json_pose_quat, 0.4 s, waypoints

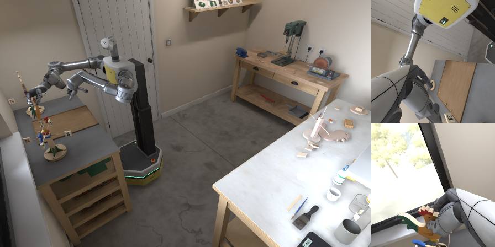R 738 137 1304, 34 77 -54, 92 -40 0, 6, tips 17 39 134, 26 61 135, 7 61 135, -11 47 60. L 518 163 1274, 45 -27 -85, 46 89 -4, 26, tips 15 -22 122, 17 -80 124, 7 -47 80, -11 -44 71. Base. Camera 797 1778 2081, -53 -61 -59, -76 65 0
{"right": {"position": [0.738, 0.137, 1.304], "rotation": [0.260, -0.736, -0.480, -0.400], "gripper": 0.006, "thumb": [0.017, 0.039, 0.134], "index": [0.026, 0.061, 0.135], "middle": [0.007, 0.061, 0.135], "ring": [-0.011, 0.047, 0.060]}, "left": {"position": [0.518, 0.163, 1.274], "rotation": [0.261, 0.222, 0.936, -0.080], "gripper": 0.026, "thumb": [0.015, -0.022, 0.122], "index": [0.017, -0.080, 0.124], "middle": [0.007, -0.047, 0.080], "ring": [-0.011, -0.044, 0.071]}, "base": [0.000, 0.000, 0.000]}

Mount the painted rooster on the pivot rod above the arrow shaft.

{"right": {"position": [0.736, 0.131, 1.295], "rotation": [0.280, -0.718, -0.469, -0.432], "gripper": 0.000, "thumb": [0.018, 0.065, 0.123], "index": [0.023, 0.047, 0.129], "middle": [0.006, 0.050, 0.129]}, "left": {"position": [0.519, 0.163, 1.274], "rotation": [0.260, 0.222, 0.936, -0.080], "thumb": [0.015, -0.021, 0.122]}}
